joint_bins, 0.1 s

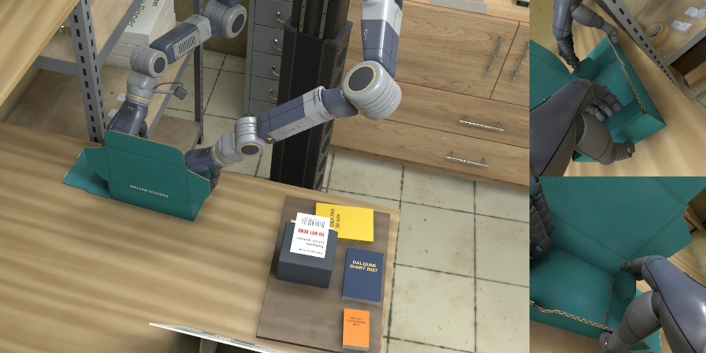R joints -12 -6 21 98 15 -50 -15, 460 -230 912, 12 4 -99, 99 4 12, 96, tips 11 -1 121, 22 113 121, -3 122 122, -14 115 119, -31 112 97. L joints 13 71 -126 73 95 -12 -25, 442 -57 894, 7 -3 -100, -18 98 -4, 48, tips 15 -16 125, 21 -79 125, 4 -79 125, -13 -79 122, -28 -80 109. Torso joints 747. Base. Camera 1413 524 2174, -62 -26 -74, -45 89 6

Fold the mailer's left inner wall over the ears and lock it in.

128 128 128 128 128 128 128 235 128 128 128 128 128 128 128 128 128 128 128 128 128 128 128 129 127 128 128 128 128 127 122 128 126 128 128 128 128 128 128 128 128 129 128 128 129 128 128 128 128 128
